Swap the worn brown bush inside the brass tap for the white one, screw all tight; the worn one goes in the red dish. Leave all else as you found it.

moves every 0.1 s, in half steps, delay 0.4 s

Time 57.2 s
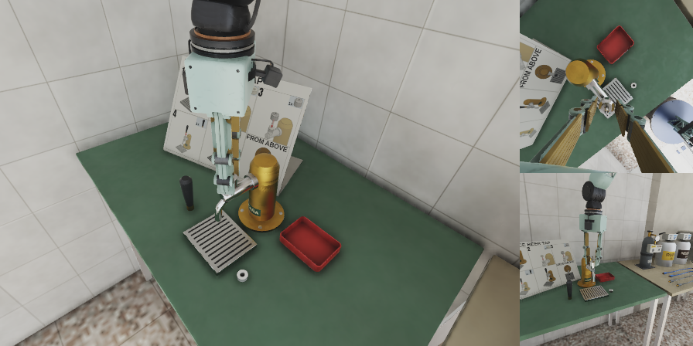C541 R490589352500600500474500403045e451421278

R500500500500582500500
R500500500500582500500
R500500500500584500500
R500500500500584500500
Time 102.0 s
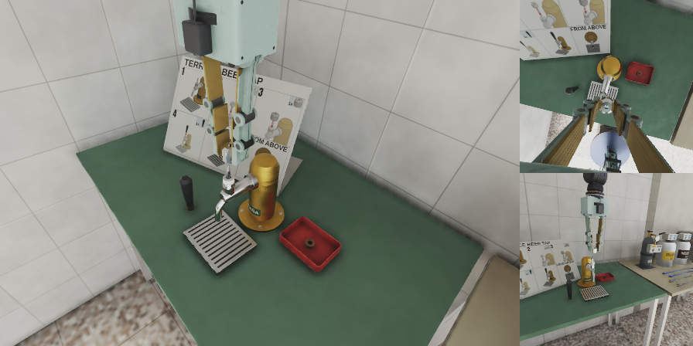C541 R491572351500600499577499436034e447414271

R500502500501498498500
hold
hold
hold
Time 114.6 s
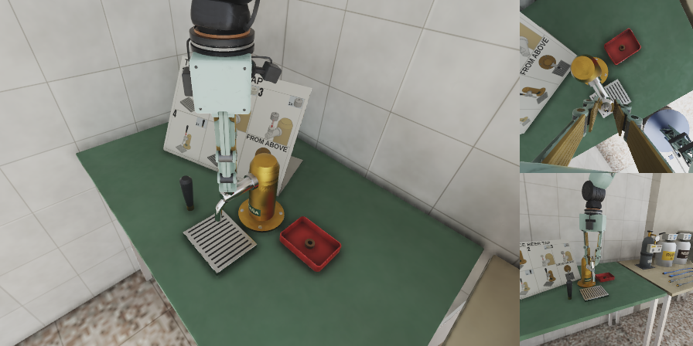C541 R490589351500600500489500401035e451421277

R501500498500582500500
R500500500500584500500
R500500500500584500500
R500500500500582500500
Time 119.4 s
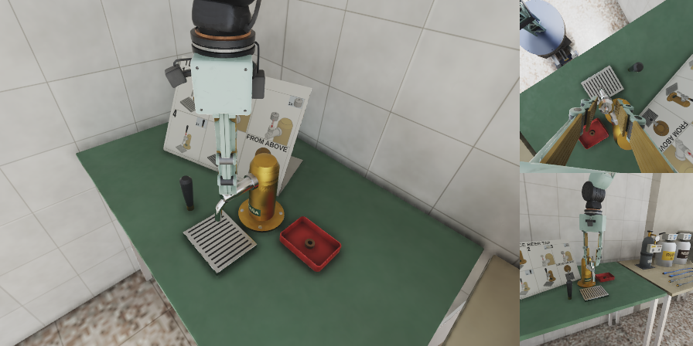C541 R490589351500600500481500598044e451421278

R500500500500418500500
R500500500500416500500
R500500500500416500500
R500500500500418500500
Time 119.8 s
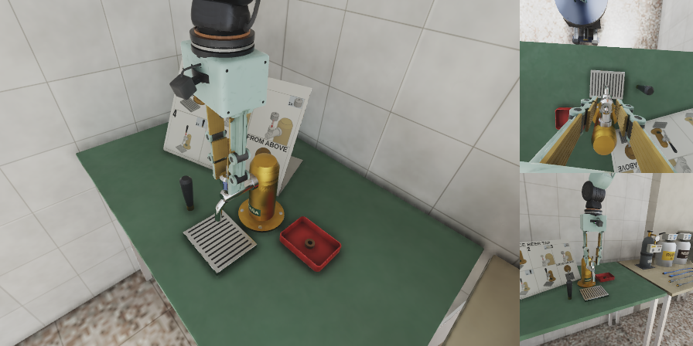C541 R490589351500600500429500570044e451421278

R500500500500418500500
R500500500500418500500
R500500500500418500500
R500500500500416500500
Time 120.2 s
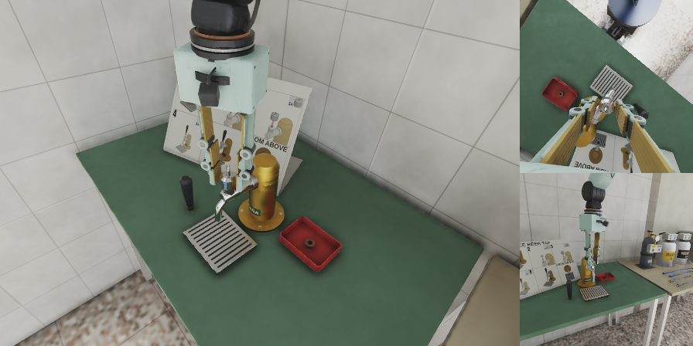C541 R490589351500600500402500517044e451421278

R500500500500416500500
R500500500500418500500
R500500500500418500500
R500500500500418500500
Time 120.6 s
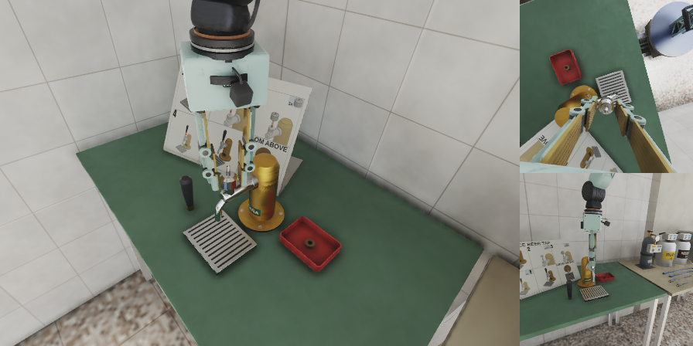C541 R490589351500600500409500458044e451421278

R500500500500416500500
R501500498500416500500
R500500500500418500500
R500500500500418500500
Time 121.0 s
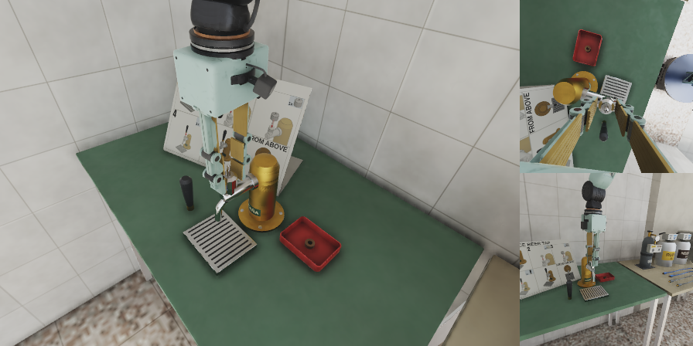C541 R490589351500600500448500414044e451421278

R500500500500418500500
R500500500500416500500
R500500500500416500500
R500500500500418500500
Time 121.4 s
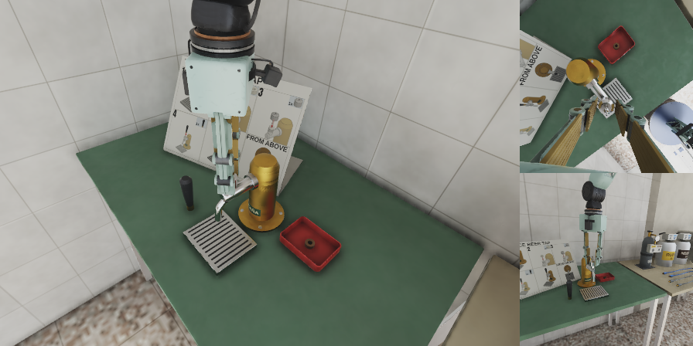C541 R490589351500600500506500400044e451421277

R500500500500426500486
R500500500500454500500
hold
hold
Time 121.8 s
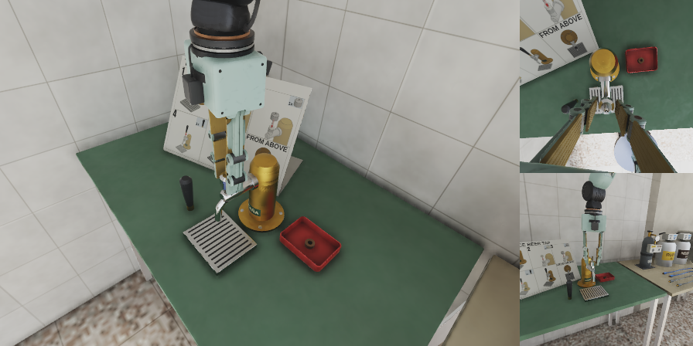C541 R490589351500600500562500421044e451421277

hold
hold
R500500500500534500494
R500500500500568500500
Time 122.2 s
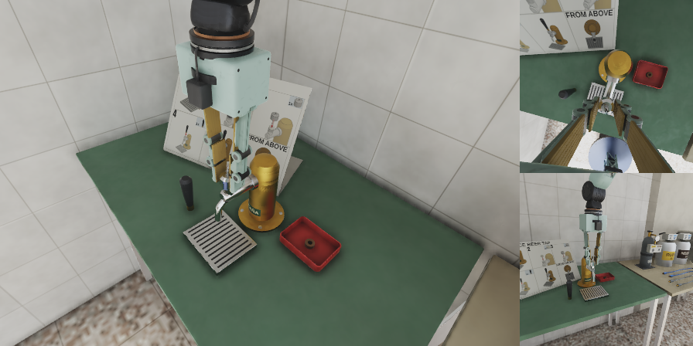C541 R490589351500600500577500436035e451421277

R500500500500584500500
R500500500500582500500
R500500500500582500500
R500500500500584500500
R500500500500584500500
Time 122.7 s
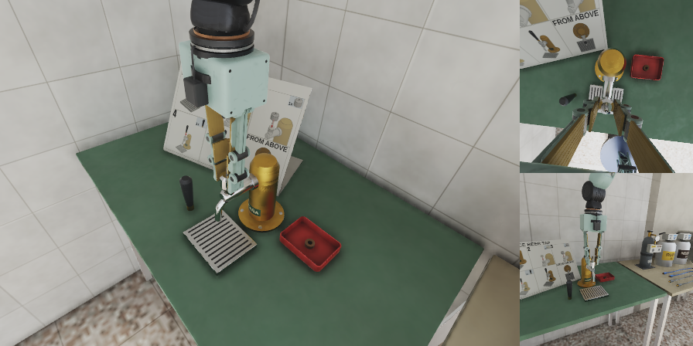C541 R490589351500600500553500415035e451421277

R500500500500584500500
R500500500500582500500
R501500498500582500500
R501500498500582500500
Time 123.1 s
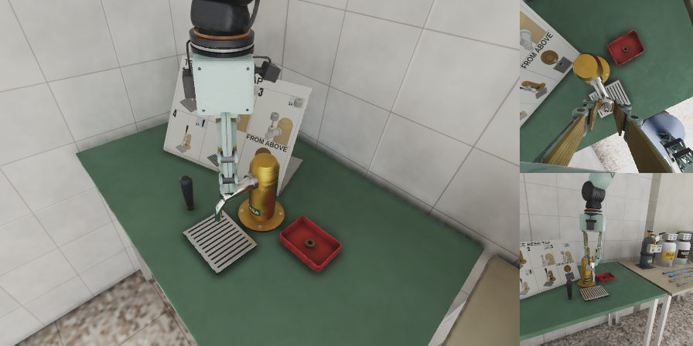C541 R490589351500600500496500400035e451421278

R501500498500584500500
R500500500500584500500
R500500500500584500500
R500500500500584500500
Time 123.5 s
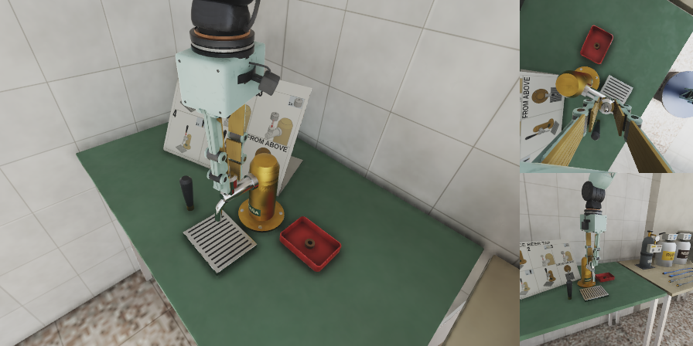C541 R490589351500600500440500420035e451421278

R501500498500582500500
R501500498500582500500
R501500498500584500500
R500500500500584500500
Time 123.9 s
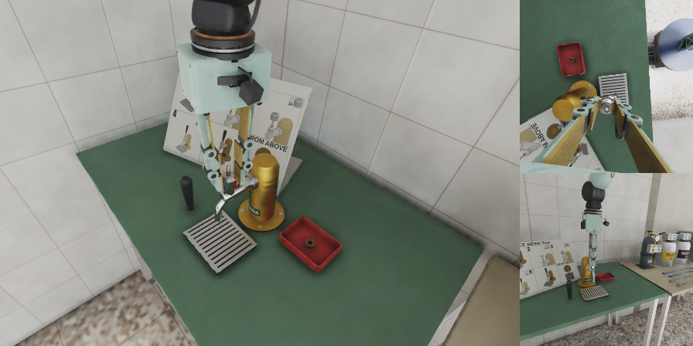C541 R490589351500600500405500468035e451421278

R500500500500582500500
R500500500500582500500
R500500500500584500500
R500500500498584499500
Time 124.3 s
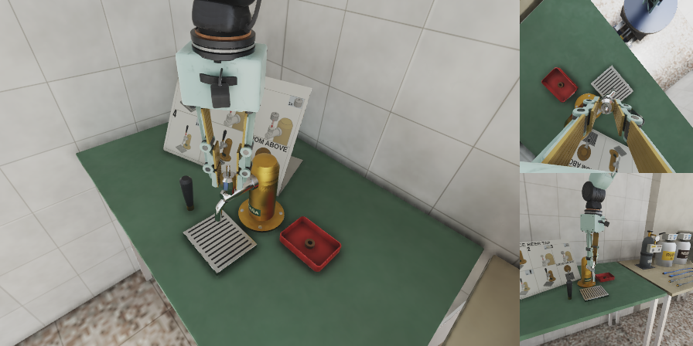C541 R490589351500600500404500528035e451421278

R500500500498584499500
R500500500500582500500
R500500500500582500500
R500500500500584500500
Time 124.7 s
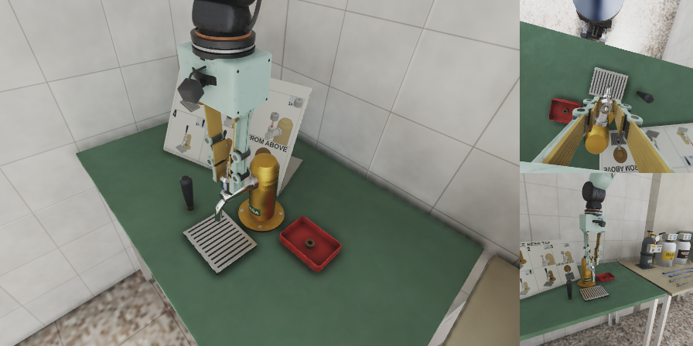C541 R490589351500600500437500577035e451421278

R500500500500584500500
R500500500500582500500
R500500500500582500500
R500500500500584500500
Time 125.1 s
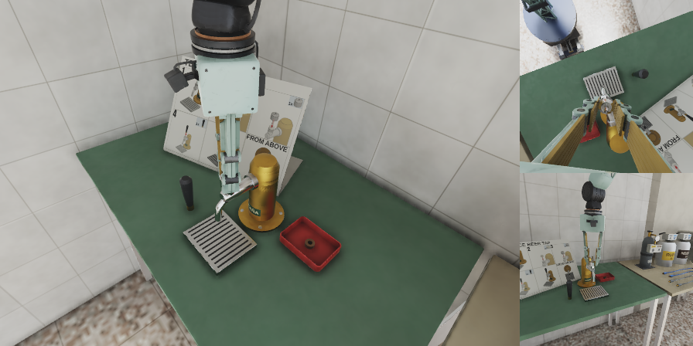C541 R490589351500600500491500600035e451422278

R500500500500584500500
R500500500500584500500
R500500500500582500500
R500500500500582500500
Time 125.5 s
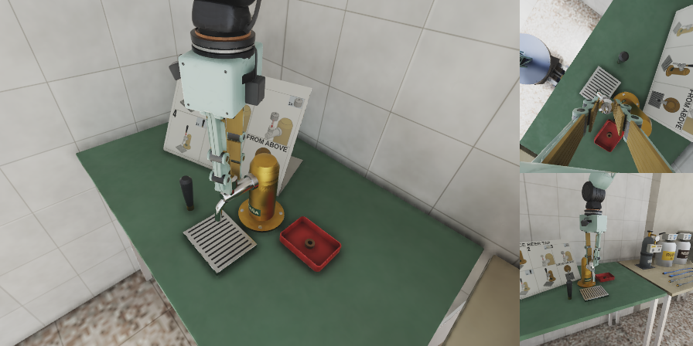C541 R490589351500600500549500587035e451422278

R500500500500584500500
R500500500500584500500
R500500500500582500500
R500500500500578500510
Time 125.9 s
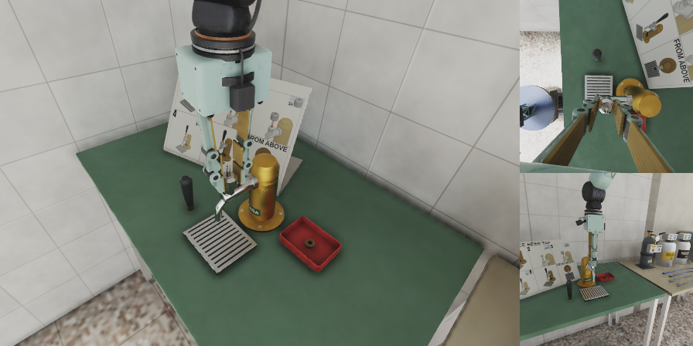C541 R490589351500600500590500544035e451422278

R500500500500550500509
R500500500500512500500
R500500500500466500500
R500500500500434500500
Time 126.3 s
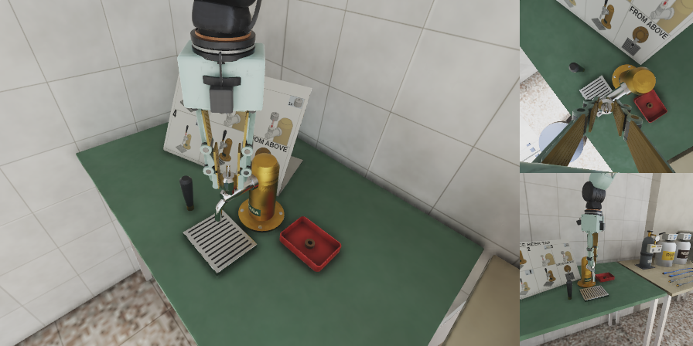C541 R490589351500600500599500485035e451422278

R500500500500416500500
R500500500500412500500
R500500500500414500500
R500500500500414500500
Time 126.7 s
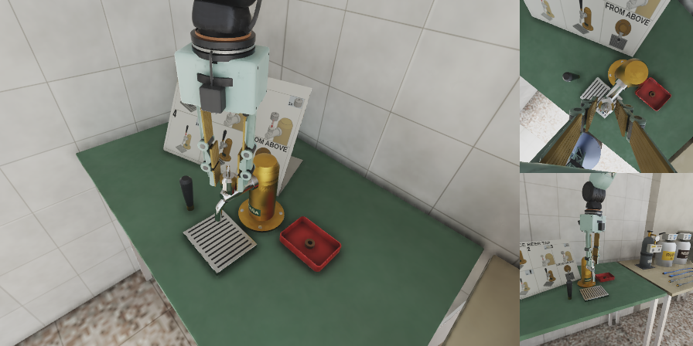C541 R490589351500600500599500486044e451422278

R500500500500414500500
R500500500500414500500
R500500500500414500500
R500500500500414500500
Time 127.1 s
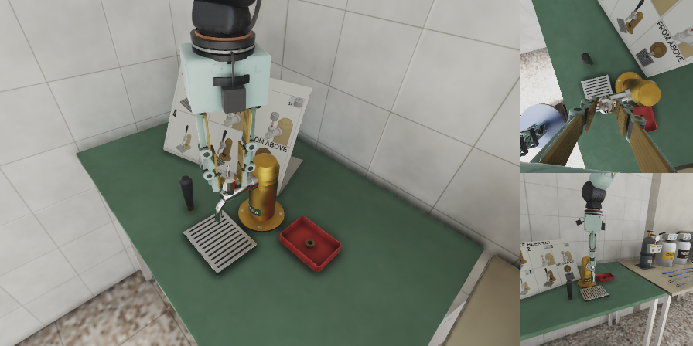C541 R490589351500600500589500546044e451422278

R500500500500414500500
R500500500500416500500
R500500500500416500500
R500500500500414500500
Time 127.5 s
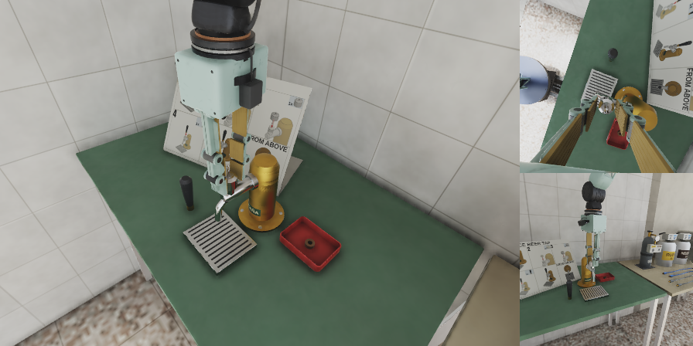C541 R490589351500600500544500590044e451421278

R500500500500414500500
R500500500500418500480
R500500500500446500500
hold
